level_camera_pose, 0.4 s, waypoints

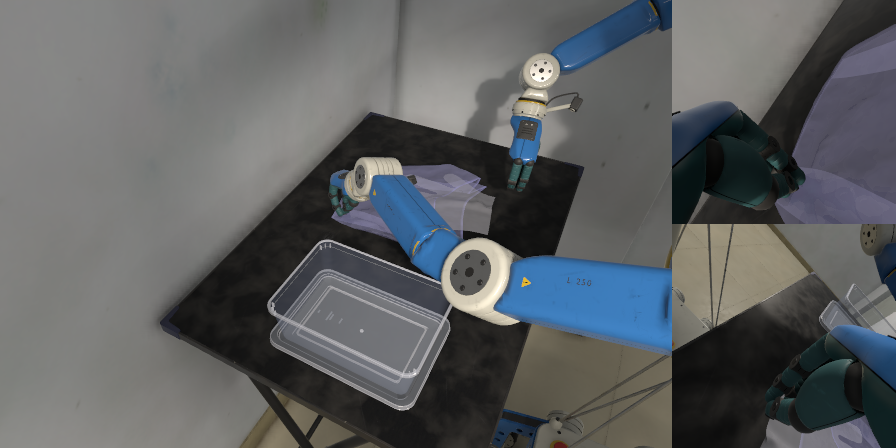R 367 644 824, 0 100 0, -39 1 -92, 0, tips 15 43 124, 21 53 125, 4 50 125. L 2 713 830, -8 99 12, 54 14 -83, 0, tips 13 -47 122, 22 -47 125, 3 -46 124. Base. Camera 727, -2 67 74, 100 2 0
R592661456500600500461501408000t500500500i500500500m500500500 L501678458492599512554514417000t500500500i500500500m500500500 B500500500

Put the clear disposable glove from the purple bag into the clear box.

R586665458500600500462500407050t500468500i500527500m500525500 Lt507470482i496522487m502510494
